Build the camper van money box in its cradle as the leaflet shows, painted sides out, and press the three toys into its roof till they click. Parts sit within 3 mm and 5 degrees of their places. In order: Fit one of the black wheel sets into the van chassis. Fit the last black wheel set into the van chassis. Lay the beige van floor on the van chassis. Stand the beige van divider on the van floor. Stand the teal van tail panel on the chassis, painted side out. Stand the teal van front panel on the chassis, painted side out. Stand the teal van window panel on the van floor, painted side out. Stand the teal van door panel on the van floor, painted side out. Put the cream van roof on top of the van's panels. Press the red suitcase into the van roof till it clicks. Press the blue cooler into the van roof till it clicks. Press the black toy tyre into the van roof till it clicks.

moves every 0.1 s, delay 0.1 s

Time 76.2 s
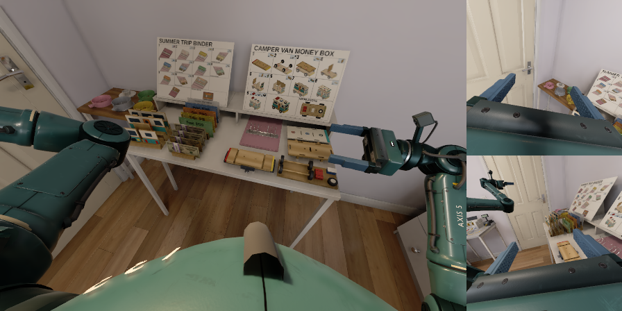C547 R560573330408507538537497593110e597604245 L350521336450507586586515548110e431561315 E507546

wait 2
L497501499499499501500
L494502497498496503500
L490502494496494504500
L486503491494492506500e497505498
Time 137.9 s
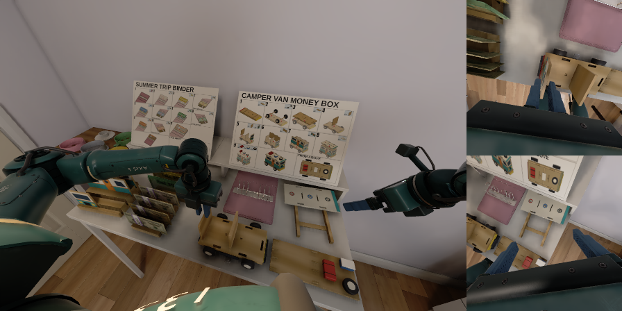C539 R586597320481587546593501537110e632539229 L475609321501600502594500465016e400561310 E516539

L455497510499516499500
L450501510499518499500
L448502511500519500500
L449503511500519500500
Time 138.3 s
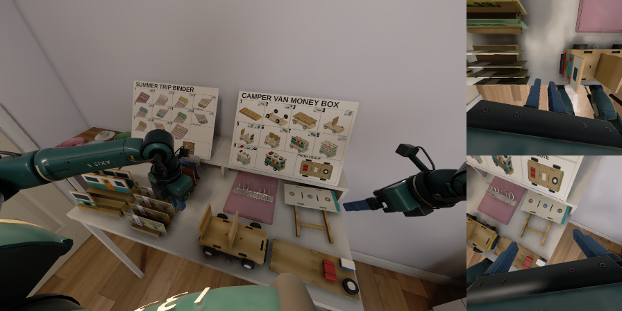C539 R586597320481587546593501537110e632539229 L452609327501600501579500439016e384554295 E516539

L448503512500519500500
L448503512500519500500
L448503511500519500500
L449503511500519500503
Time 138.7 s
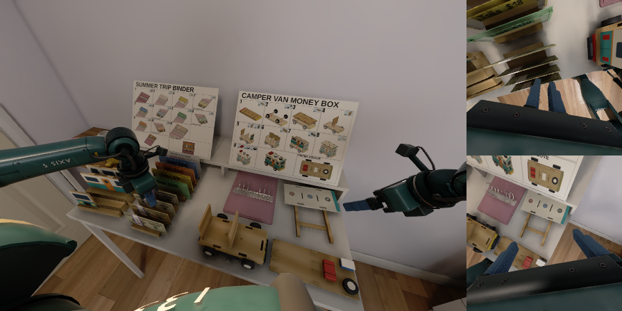C539 R586597320481587546593501537110e632539229 L431610331501600501562500421016e375546281 E516539

L449503511500519500500
L449502512500519500500
L448503512500519500500
L448503511500519500500
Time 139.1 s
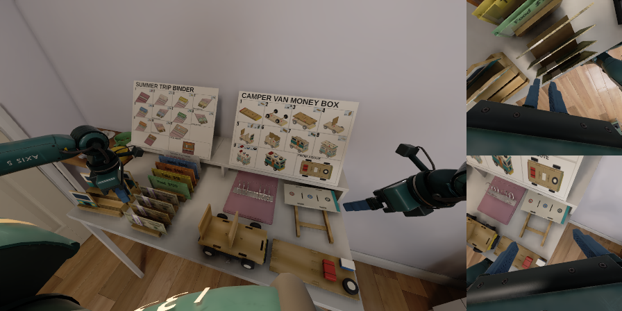C539 R586597320481587546593501537110e632539229 L409612337501600500537500407019e372541272 E516539

L448503511500519501500
L449502511500519501500
L448502512500519500500
L449503512501519500500
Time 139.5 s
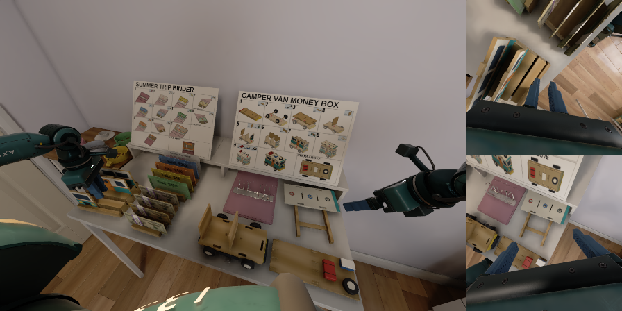C539 R586597320481587546593501537110e632539229 L386613342501600500509500400019e371540270 E516539

L448503511501520500500
L451502510500519501500
L464502508500513501500
L480502505500508500500
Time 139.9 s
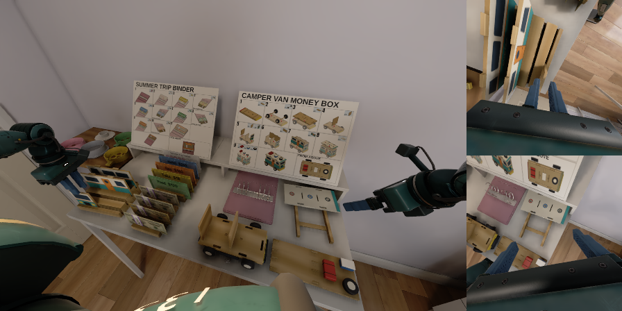C539 R586597320481587546593501537110e633539229 L366614346501600500484500401019e372542273 E516539

L492500503
L498500501
L500500500
L500500500500500501500
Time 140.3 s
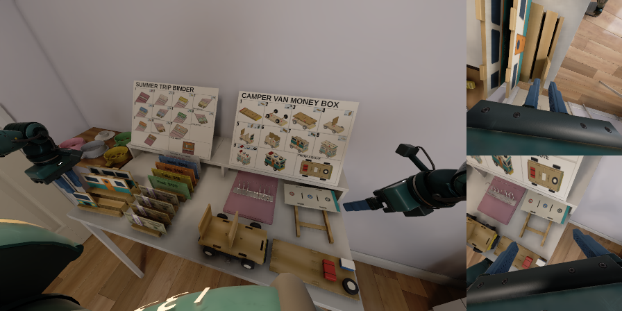C539 R586597320481587546593501537110e632539229 L364614347501600500481500402019e372542274 E516539

hold
hold
L500500500
L500502500500501500500
L500511500501502500500
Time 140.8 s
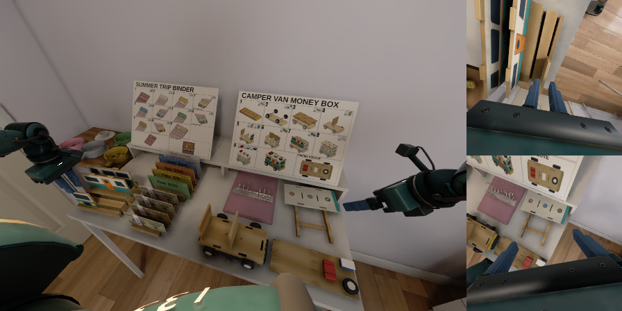C539 R586597320481587546593501537110e632539229 L364615347500600500480500402019e372542274 E516539

L500521500501503500500
L499523500
L499518500501501500500
L500510500
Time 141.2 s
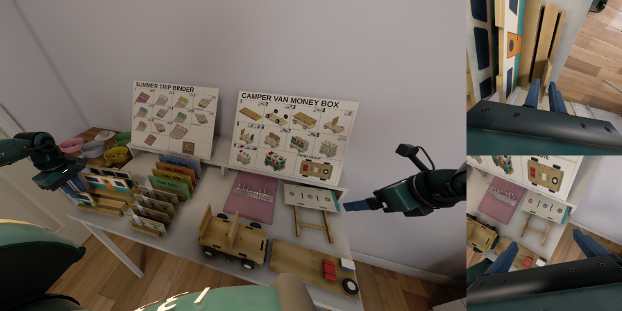C539 R586597320481587546593501537110e632539229 L363623347500600501477501403019e373544275 E516539

L501503500
hold
L500500500500500501481
hold
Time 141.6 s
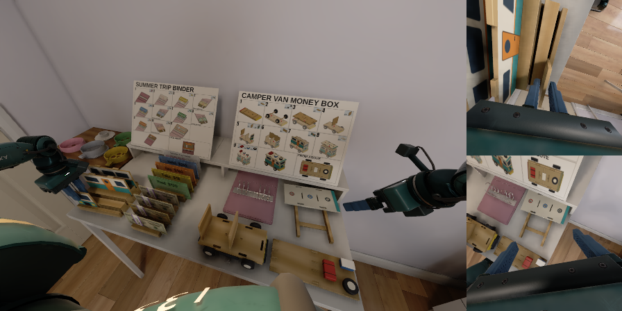C539 R586597320481587546593501537110e632539229 L364624347500600501477501403016e373544275 E516539

L500500500500500500500
hold
hold
hold
L500483500
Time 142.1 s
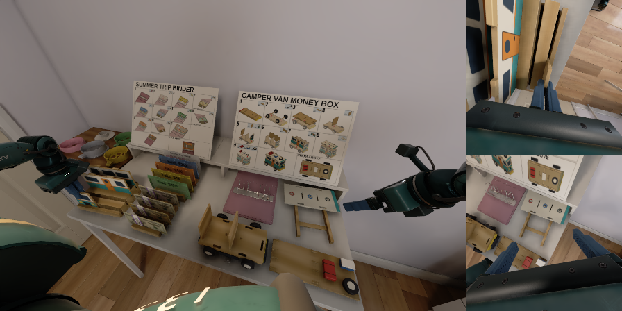C539 R586597320481587546593501537110e632539229 L364624347500600501477501403005e373544275 E516539

L500466500
L502458500
L507459499500499499500
L521469495499494499500
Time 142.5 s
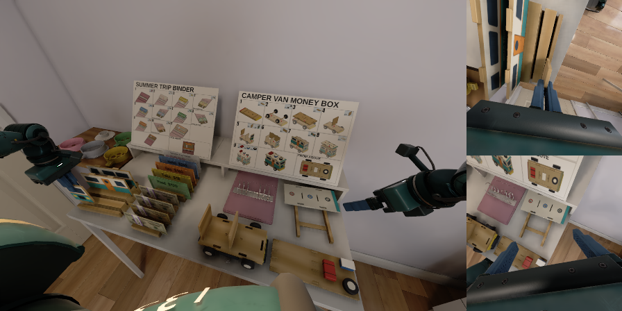C539 R586597320481587546593501537110e632539229 L365608347500600502477502403005e371540271 E516539

L537482492499489500500e497497490
L547491489499487500500e497498491
L551494488500486500500e497499492
L551494488500486500500
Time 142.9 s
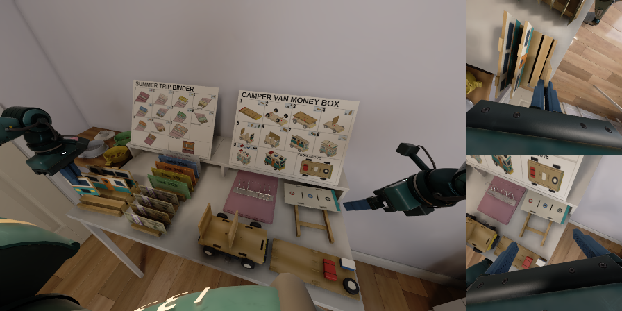C539 R586597320481587546593500537110e632538229 L383602342499600501496501400005e370539267 E516539

L553495488499486499500
L553495488499486499500
L553495487499486500500
L551495487500486500500
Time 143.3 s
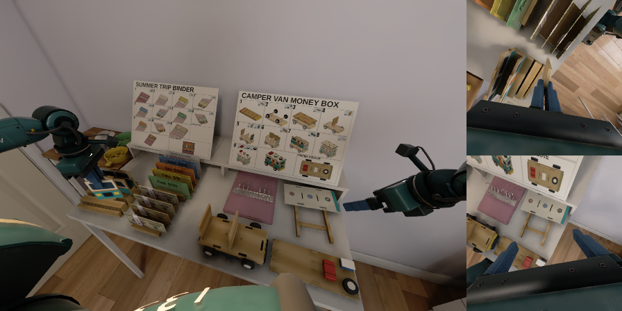C539 R586597320481587546593501537110e632539229 L403600337499600501514501401005e371540270 E516539

L552495488500485500500
L552495488499485499500
L552495488499486499500
L552494488500486500500
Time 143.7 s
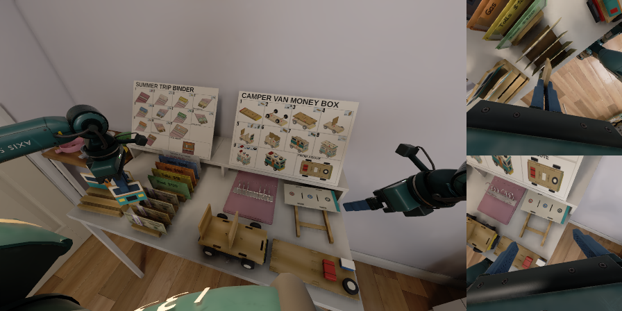C539 R586597320481587546593500537110e632539229 L426597331500600500536501407005e374544279 E516539

L551494488500486500500
L552495488500485500500e522512537
L552495488500485500500
L551494488500486500500
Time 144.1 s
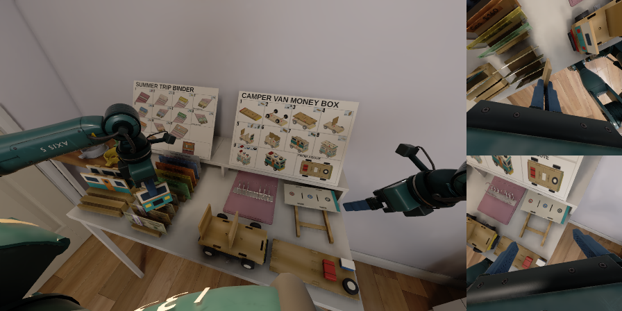C539 R586597320481587546593500537110e632539229 L452595325499600501557501418005e384550295 E516539

L552494488499486500500
L552495488499486500500
L552495487500485500500e545504536
L551495488501485500500e545493532
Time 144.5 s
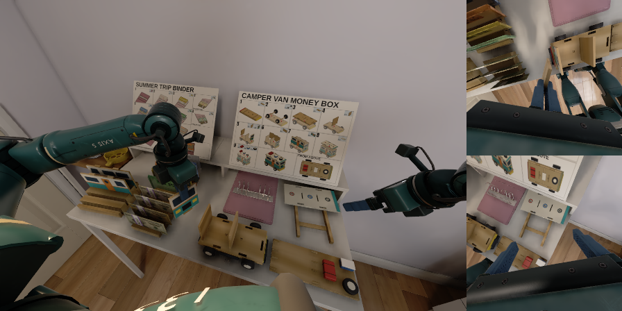C539 R586597320481587546593500537110e632539229 L472592320500600500571500430005e402554312 E516539

L552494488500485500500e548484530
L552494488500485500500e551484526
Re500499500 L551494488500486500500e552491520
L551494488500486500500
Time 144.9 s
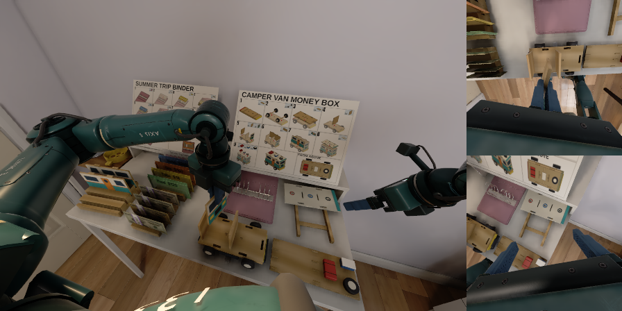C539 R586596320481587546593501537110e632538229 L498589314499600500586501450005e424547324 E516539

L551495488501486499500e552488511
Re500501500 L550497489501486499500e551484506
L545500490500486500500e545489503
L529513493500491499500
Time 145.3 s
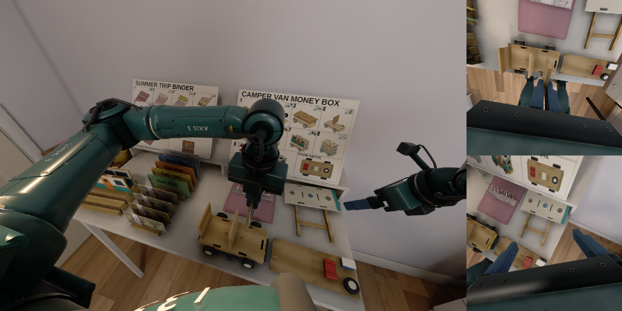C539 R586596320481587546593500537110e632539229 L517588309499600500594501467005e447543327 E516539

L512528497
L502534500
L499537500
L499538500
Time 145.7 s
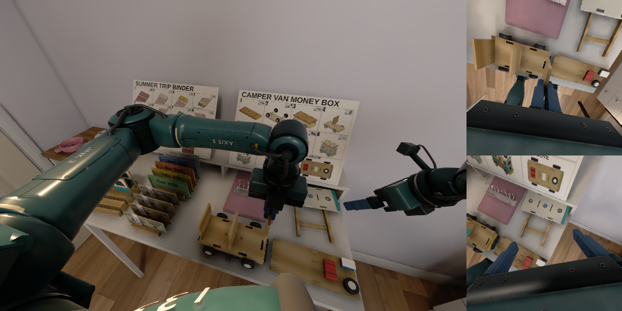C539 R586596320481587546593500537110e633538229 L523601308500600500596500472005e449549327 E516539

L499536500
L499526500
L500516500
hold
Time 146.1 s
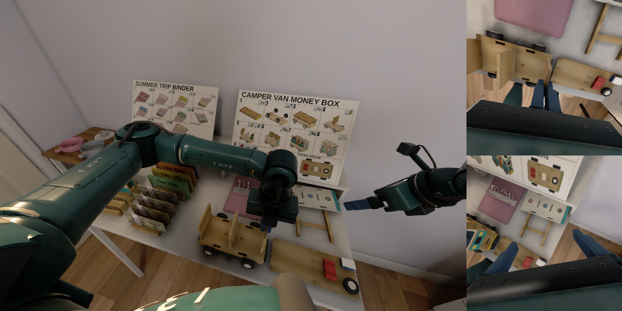C539 R586596320481587546593501537110e632538229 L522612308500600499596499472005e449556326 E516539

L500502500
hold
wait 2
L500501499
L499502498501502500500
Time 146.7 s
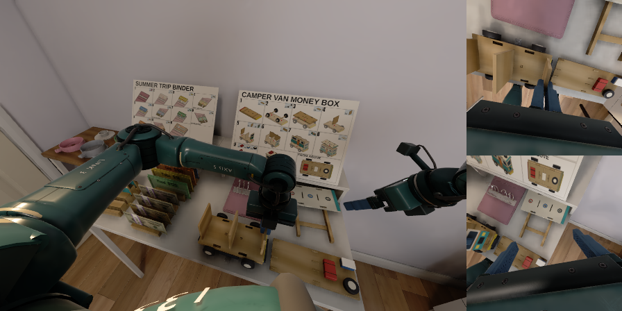C539 R586596320481587546593501537110e632539229 L523614308500600500596499472005e449556326 E516539

L499504497
L500505497
L500505498500501500500
L500505500
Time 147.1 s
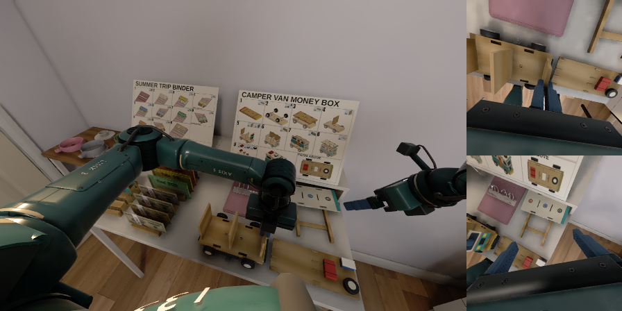C539 R586596320481587546593501537110e632539229 L522616307501600501595500469005e449557325 E516539

L500506500
L499507500
L499506500
L500500500
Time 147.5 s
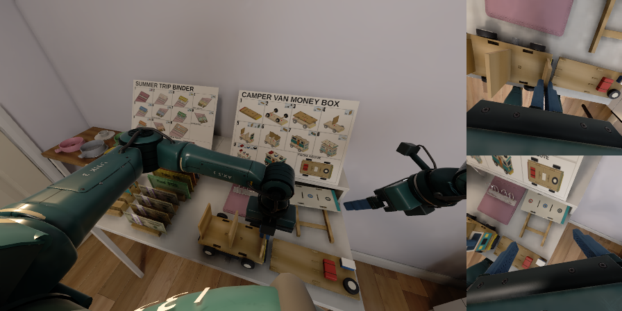C539 R586596320481587546593500537110e633539229 L522617307501600500595499469005e449558325 E516539

hold
hold
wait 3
L500500500500500500511
hold
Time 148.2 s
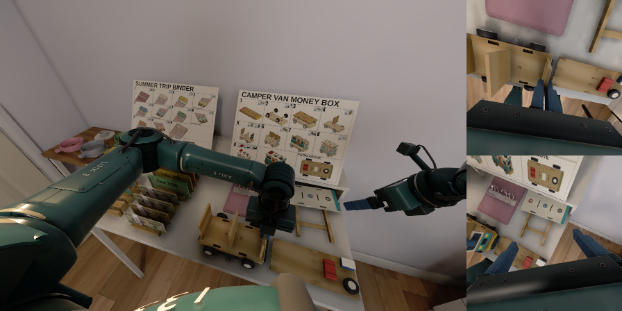C539 R586596320481587546593501537110e632539229 L522617307501600501595500469005e449558325 E516539

hold
hold
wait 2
L500484500
L497469502501499500500
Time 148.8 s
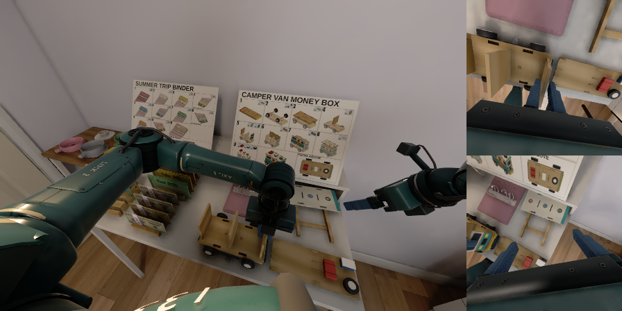C539 R586596320481587546593501537110e632539229 L522615307501600500595500469016e449557325 E516539

L484472508502494500500
L469484515504489500500
L458492520505485500500
L454496522506483500500
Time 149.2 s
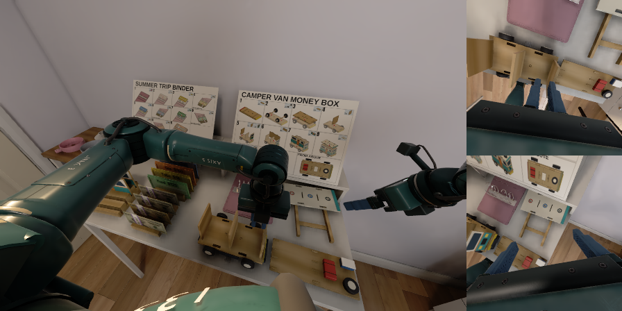C539 R586596320481587546593501537110e632539229 L513606312501600505598500481016e436551326 E516539

L453498522506483500500
L453498522506483500500
L452498522506482500500
L453498522506483501500
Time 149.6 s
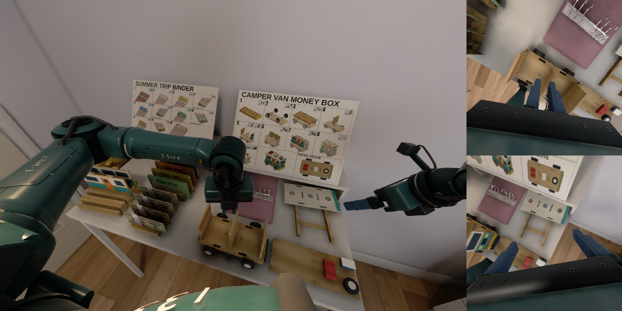C539 R586596320481587546593501537110e632539229 L492605322499599514600500507016e415550320 E516539

L453498522505483502500
L451498523505482502500e463493478
L452498522506483503500e466492478
L452498521506483504500e470494478
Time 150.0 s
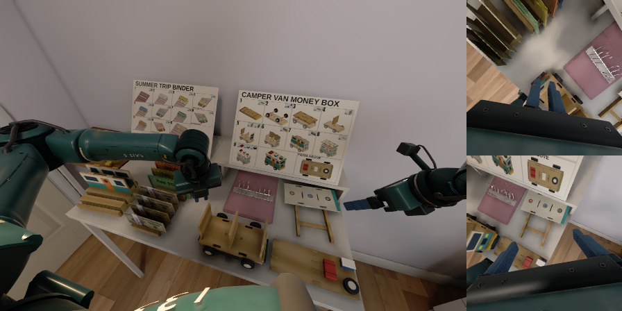C539 R586596320481587546593501537110e633539229 L471604332492597521594500534016e398547311 E516539

L452497522505483504500
L451497522505483503500
L452498521505483503500
L451498521505482504503
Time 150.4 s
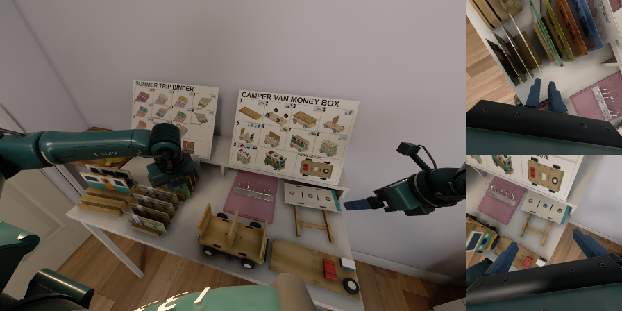C539 R586596320481587546593501537110e632539229 L449603341482595525582500557016e387546300 E516539

L451497522505482504500
L452497521505483505500
L452497520504483506500
L451497520503483506500
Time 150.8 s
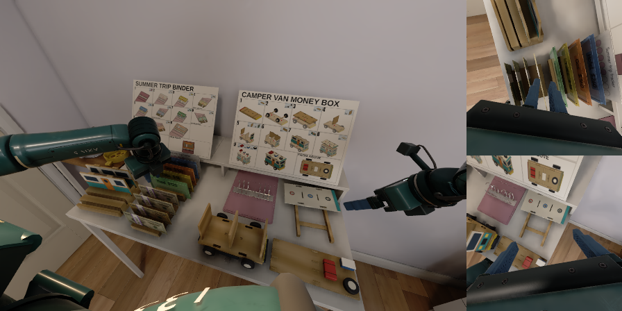C539 R586596320481587546593501537110e633539229 L428602351469592525564500577019e382545294 E516539

L451497520503483505500
L450497520503482506500e498497498
L451497520503483506500e501496502
L453498520503483506500
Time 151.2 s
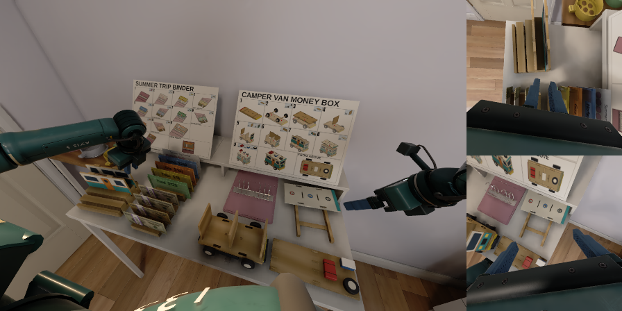C539 R586596320481587546593500537110e633539229 L406601360456588519541501591019e381544293 E516539

L457501517503485505500
L465504514503487505500
L480506508502493503500
L493507504
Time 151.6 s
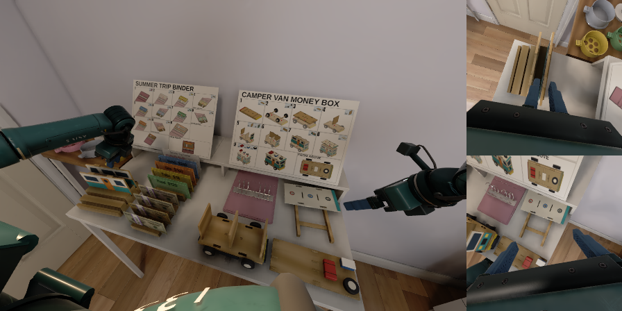C539 R586596320481587546593501537110e633539229 L388602367447584511520500598019e383545295 E516539

L500504501500500500500
hold
hold
hold
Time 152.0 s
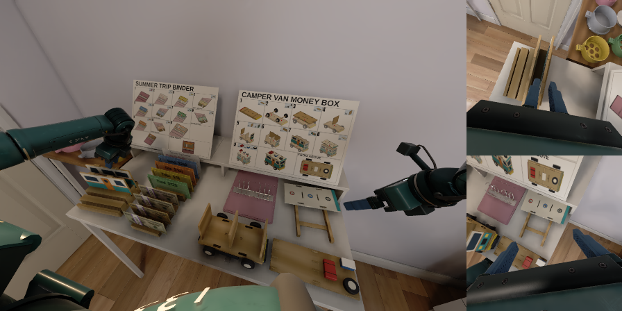C539 R586596320481587546593501537110e632539229 L388603367447584511520500598019e383546295 E516539

hold
L497508500500502500500
L494516500501503499500
L493520500
L494520501
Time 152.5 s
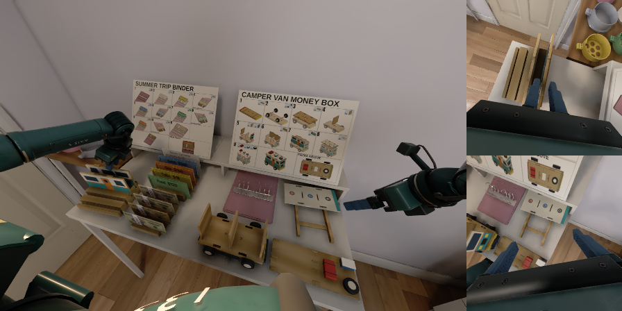C539 R586596320481587546593501537110e632539229 L387608367448584513522499597019e382547294 E516539

L495517502
L495511502
L497505501
hold
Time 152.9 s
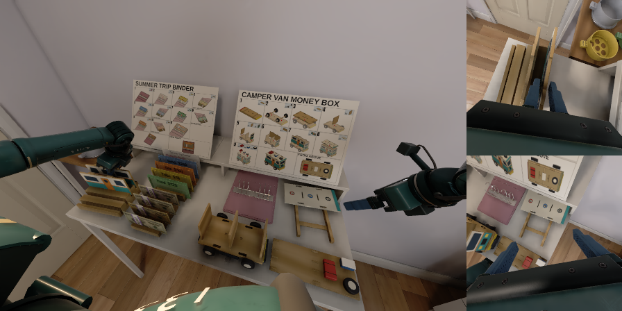C539 R586596320481587546593501537110e633539229 L384614368448584513522499597019e383548294 E516539

L500500500
L500500500500500500481
hold
hold
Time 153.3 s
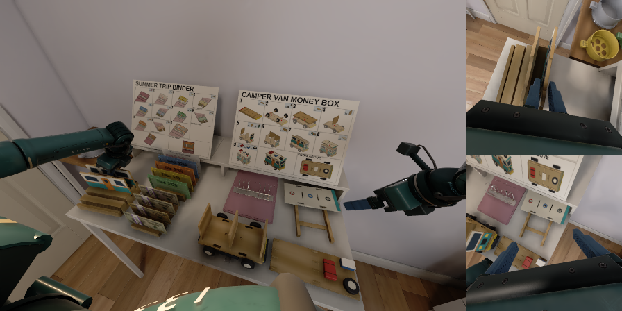C539 R586596320481587546593501537110e632539229 L384614368448584513522499597008e383548294 E516539

hold
hold
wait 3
L500484500
L501467500
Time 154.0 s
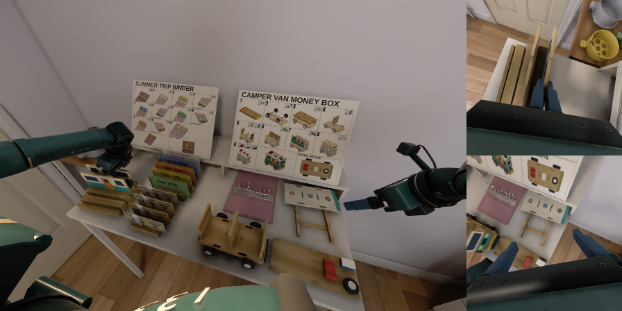C539 R586596320481587546593501537110e632539229 L384614368448584513522499597006e383547294 E516539

L501455500
L501454500
L504459500500502500500
L508467499499505500500
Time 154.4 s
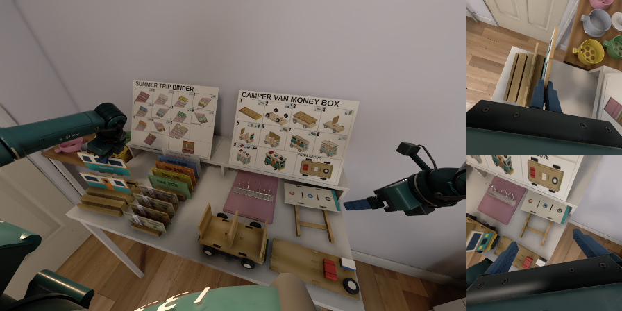C539 R586596320481587546593501537110e632539229 L385595368448584514523498597006e381544292 E516539

L513481497499511500500
L518493496500516500500
L522499496500519500500
L523501495500519500500
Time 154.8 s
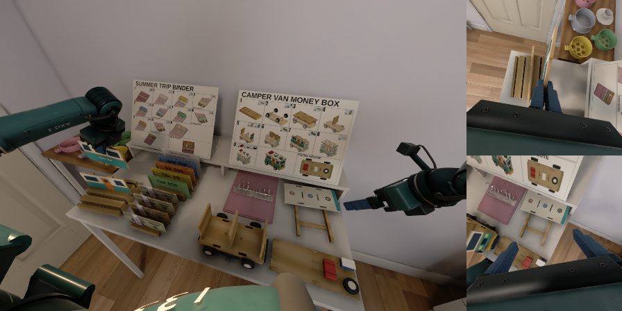C539 R586596320481587546593501537110e633539229 L393587366452584525544499590006e379543289 E516539

L524502495500519500500
L524501495500519500500
L523501495500518499500
L524501495500519499500
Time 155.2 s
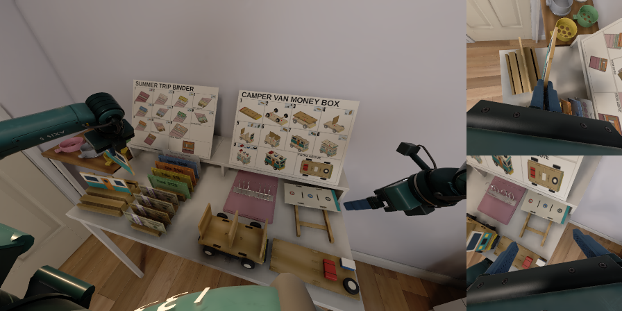C539 R586596320481587546593501537110e632539229 L402588364459584536566499576006e377543285 E516539

L524501495500519500500
L525501494500519500500
L524501494500518499500
L524501494499519499500
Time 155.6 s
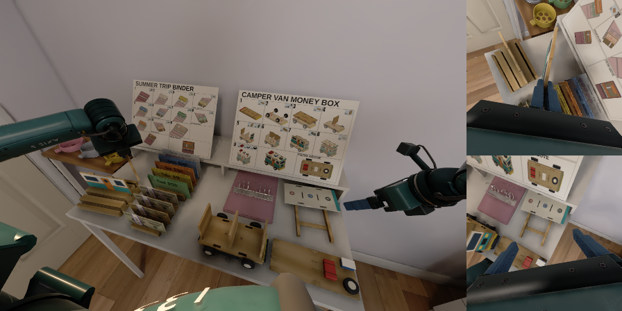C539 R586596320481587546593501537110e632539229 L413588362471584546584499554006e375543282 E516539

L525501494499519500500
L524501494500518500500
L525500494500519500500
L525500493500519499500
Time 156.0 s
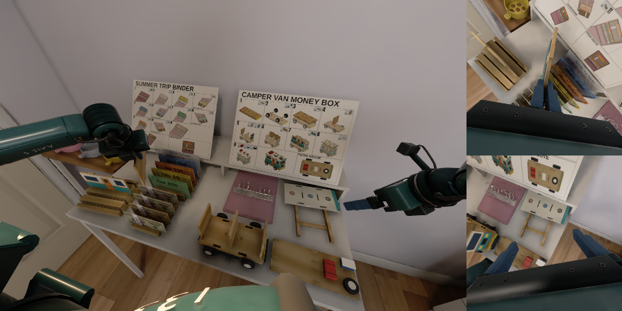C539 R586596320481587546593501537110e632539229 L423589359485584552596500528006e375543280 E516539

L525501493500519499500
L525501493500519499500
L525501493500519500500
L524501493500518500500
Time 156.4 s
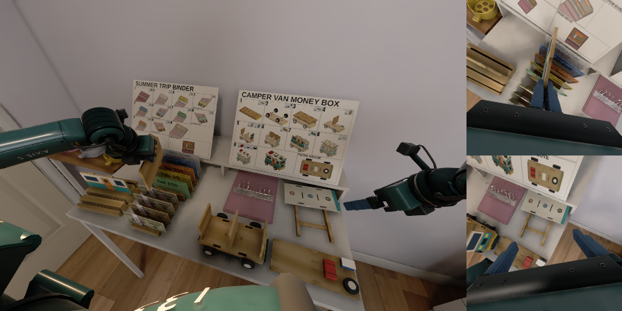C539 R586596320481587546593501537110e632539229 L434589356501584554600499499006e374543280 E516539

L525500493500518499500
L525500492500519499500
L525500492500519500500
L525501492500518500500
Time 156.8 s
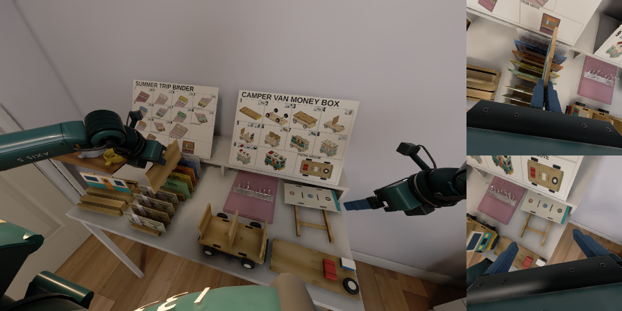C539 R586596320481587546593501537110e632539229 L445589352516584552596500471006e375543281 E516539

L525501492500519499500
Re499500500 L524501491500519499500e502497505
L524500491500519499500
L524500492500519499500
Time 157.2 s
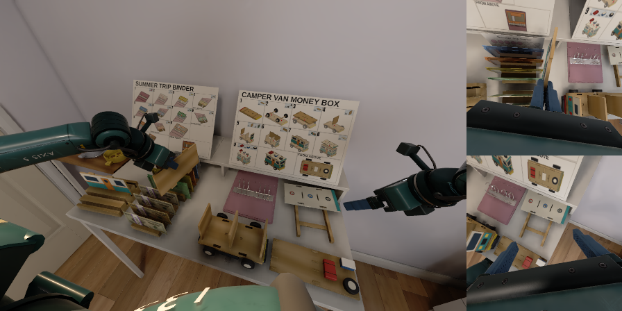C539 R586597320481587546593500537110e633539229 L456590348531584545583499445006e376543283 E516539

L524501492500518500500
L524500491501518500500
L523500491500519499500
Re499500500 L524501490500519499500e508498513
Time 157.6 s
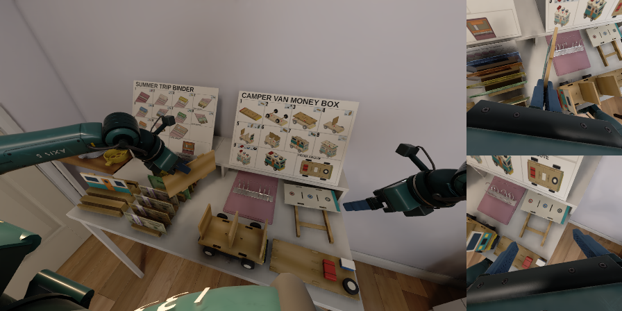C539 R586597320481587546593501537110e632539229 L467591344542584535564500423006e379544288 E516539

L524501491500519500500
L524500491500519500500
L523501490500519499500
L522501490500518499500
